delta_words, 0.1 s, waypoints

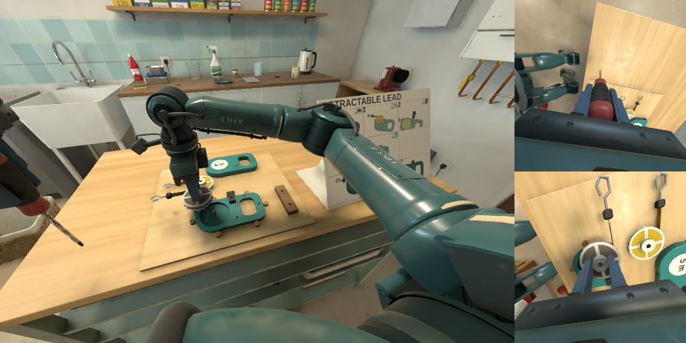R -156 309 308, 0 100 -2, -28 2 96, 27. L -327 161 166, -1 100 0, -28 0 96, 29. Base. Camera 395, 0 62 78, 100 0 0

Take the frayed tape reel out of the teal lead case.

R left 29 away 11 ccw 1 close 27 L near 1 tipaway 0 close 28 B500500500
